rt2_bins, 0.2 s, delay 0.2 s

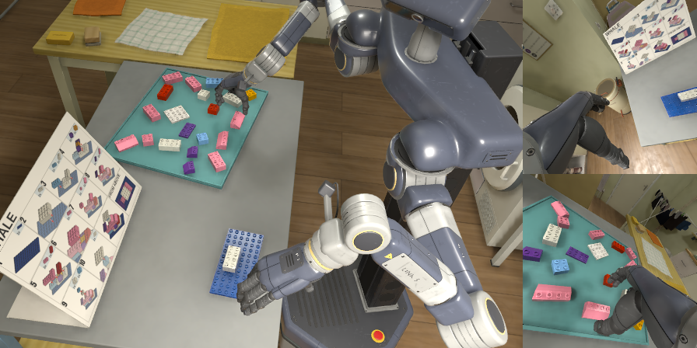R 398 -347 82, -1 0 -100, 78 -62 0, 75, tips 15 1 124, 23 92 125, 7 91 125, -10 40 66, -21 39 60. L 390 404 281, 0 0 -100, -100 0 0, 96, tips 15 12 123, 21 -106 124, 4 -106 125, -13 -107 122, -28 -104 102. Base. Camera 508 794 1034, -13 -66 -74, -99 13 5

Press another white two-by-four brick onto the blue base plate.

0 125 100 127 128 129 122 55 128 128 128 128 128 128 128 128 128 128 128 128 128 128 128 128 128 128 128 128 128 0 128 128 128 128 128 128 128 128 128 128 128 128 128 128 128 128 128 128
